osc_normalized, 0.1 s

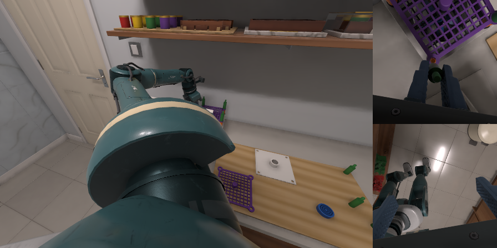R 284 -304 478, 0 0 -100, 0 -100 0, 110. L 258 733 168, 33 7 -94, 22 -98 1, 18. Base. Head 77 38. Camera 48 84 588, 18 77 -62, 97 -22 0

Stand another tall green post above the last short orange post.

[0.000, 0.000, 0.000, 0.000, 0.000, 0.000, -1.00, -0.004, 0.000, 0.000, 0.008, -0.006, -0.001, 1.00, 0.000, 0.000, 0.000, 0.000, 0.000]
